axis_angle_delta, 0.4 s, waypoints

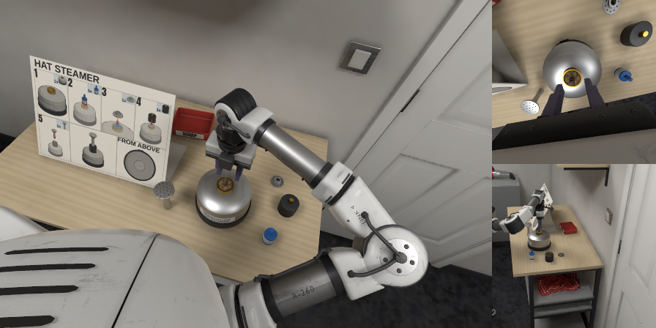R 581 93 969, 1 -1 -100, 15 -99 1, 40. Base. Camera 223 -55 1548, 57 17 -81, 44 -89 12

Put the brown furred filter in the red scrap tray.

position: -0.6 0.4 0.0; rotation: 0.65 0.76 0.01 0.3
base: 0.0 0.0 0.0
